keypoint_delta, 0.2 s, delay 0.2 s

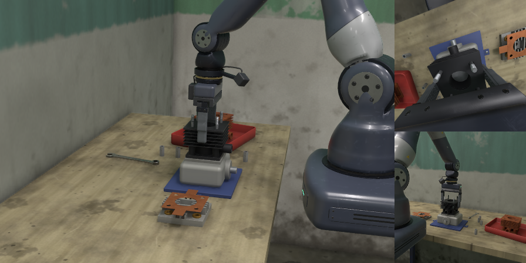R 32 350 1228, -1 100 0, -22 0 -98, 93. Base. Camera 1238, 1 27 96, 100 -3 0

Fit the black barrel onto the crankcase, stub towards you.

R501508499498500491503501511 B500500500
